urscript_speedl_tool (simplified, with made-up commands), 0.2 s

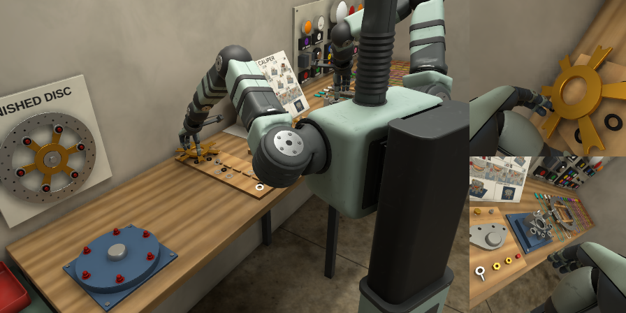R 335 442 1204, 0 100 0, 39 0 92, 81, tips 13 -10 103, 18 89 104, 3 90 105, -11 90 102. L -199 596 1139, 1 100 -4, 64 -4 -77, 65, tips 13 0 105, 20 -78 105, 5 -78 105, -8 -34 55. Base. Camera 1511, -4 49 87, 100 8 0

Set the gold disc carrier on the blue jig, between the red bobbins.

right: speedl(in_tool([0.000, 0.000, 0.000, 0.00, 0.00, 0.00]), a=5)
right: rq_move(0)
right: set_thumb([0.000, 0.000, 0.000])
right: set_index([0.000, 0.000, 0.000])
right: set_middle([0.000, 0.000, 0.000])
right: set_ring([0.000, 0.000, 0.000])
left: speedl(in_tool([0.159, -0.089, 0.012, -0.05, 0.03, -0.01]), a=5)
left: rq_move(48)
left: set_thumb([0.000, 0.000, 0.000])
left: set_index([0.000, 0.000, 0.000])
left: set_middle([0.000, 0.000, 0.000])
left: set_ring([0.000, 0.000, 0.000])
set_base([0.000, 0.000, 0.00])
